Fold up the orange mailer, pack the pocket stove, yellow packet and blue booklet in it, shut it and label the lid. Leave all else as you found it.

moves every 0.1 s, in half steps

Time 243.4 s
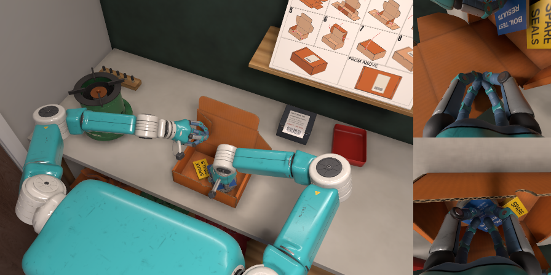C553 R515764401498596528466473590013t500486622i516500624m500513623r487500623e576687355 L502743430582550527473576440004t500509622i506500622m500492622r493500622e386716419

Rt500485506i501500501
hold
Ri501500500
Rt500486506i501500500 L498500499500502500500
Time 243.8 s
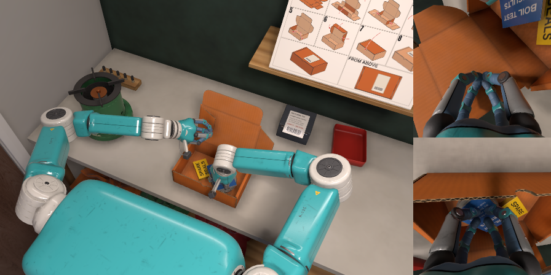C553 R515764401498596528466473590013t500487623i516500624m500513623r487500623e576687355 L503743432581550531476577440004t500509622i506500622m500492622r493500622e388718419

Ri499500500 L472502480496518500500
L445504459489536499500
Rt500485506 L446502466488534500500
Ri499500500 L464500487490526501500e465426501
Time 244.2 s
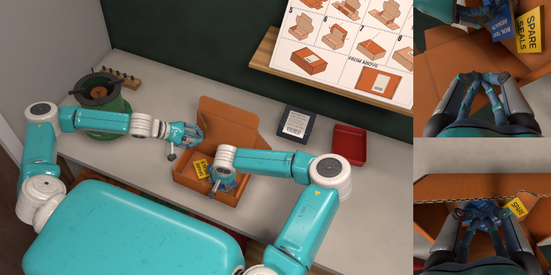C553 R515764401498596528465473590011t500488623i515500624m500513623r487500623e576687355 L495743425585551513465573442004t500509622i506500622m500491622r493500622e378709418

L473500499492522502500e486420504
Rt500485505 L473500508494516503500e490430501
Ri499500499 L473500508494516503500e486460497
L473500512493520505500e485500494
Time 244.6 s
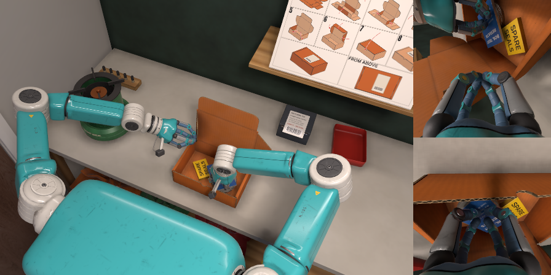C553 R515764401498596528465473590011t500488622i514500623m500513623r487500623e576687355 L489744425585553498455570444004t500509622i506500622m500491622r493500622e374696418

L472500519492526507500e486540492
L470500522490534506500e490558493
R502496496498498508500t500495503i499500500m500498499r501500500 L466498511491534504500e498548495
R507456492496492520500t500503499i491500496m500490495r509500496 L465498490492532502500e494524494
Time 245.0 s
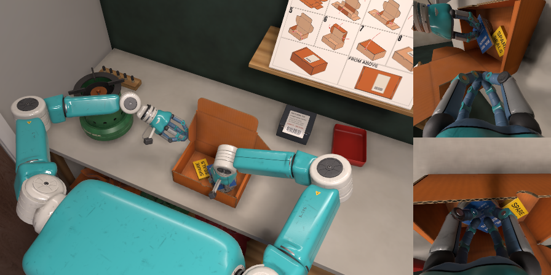C553 R515764401495596527466473590013t500487623i513500623m500513623r487500623e577687354 L482744429580556476441564451004t500509622i506500622m500491622r493500622e372705416

R514422483497488530500t500512494i483500490m500482490r518500490 L465496460494522503500
R523406469500486534500t500517490i479500487m500479487r521500487 L468494428499510502500
R541424463498486533500t500512493i484500489m500483489r516500489 L475496429
R567452466497486535500t500496502i504500502m500503502r496500502e577500401 L489498462
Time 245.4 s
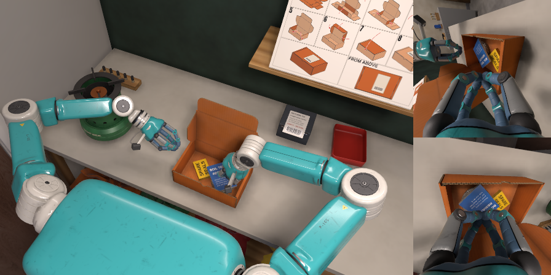C553 R521747395471593524464466587000t500493620i506500619m500506620r494500620e591682339 L475744417576556467435562456004t500509622i506500622m500491622r493500622e366704413

R587474470497486535500t500502499i496500498m500495498r504500498
R595482472497486535500t500508496i488500493m500487492r513500493
R596486479498486533500t500509495r513500492 L516498491506498510500t500498499i498500499m500503499r502500499
R595486493498486533500t500503499i496500498m500495497r505500498 L547496476520496527500t500501500i502500500m500500499r499500500
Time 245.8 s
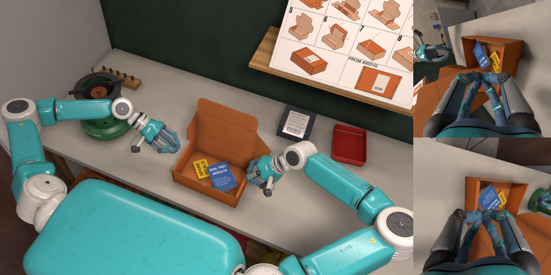C553 R540743390447582519465458584001t500493621i506500620m500507621r494500620e604688318 L476744415575559468434561456005t500509622i506500622m500491622r493500622e367702414

R596488511497486535500t500496502i505500503m500503502r496500502 L573496467529494539500t500503501i506500501m500497501r495500501
R596490529497486535500t500499501i501500501m500499500r499500501 L581496464531492540500t500504501i507500501m500496501r494500501
R578490549499488527500r501500500 L576496464531490540500e641420525
R559492571499492518500t500507497i490500495m500490495r510500495 L575496466532490542500
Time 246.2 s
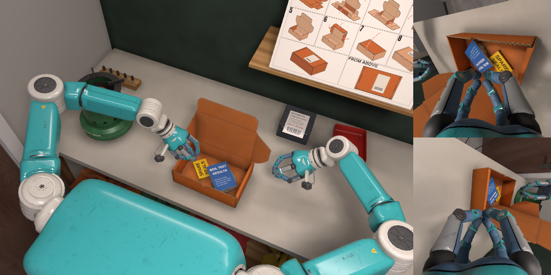C553 R560741395427568512468452582004t500490622i508500622m500508622r492500622e604697318 L492744408555583488420548465012t500513623i512500623m500488623r488500623e392685422

R542494586500496509500t500501500i499500500m500499500r501500500e456520594 L575496466532490542500
R526498594501498503500t500501499i499500499m500498499r502500499e442508603 L575500466533490540500r499500500
R494500583t500499501i501500501m500500501r499500501 L563518473527492533500
R449504561t500502499i498500499m500497498r503500499 L546546482519496524500
